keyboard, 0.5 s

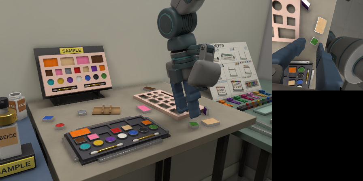R 165 242 564, 25 97 -7, 44 -18 -88, 37. Base. Camera 291, 1 31 95, 100 -2 0

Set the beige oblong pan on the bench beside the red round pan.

> d68 f11 w17 e1
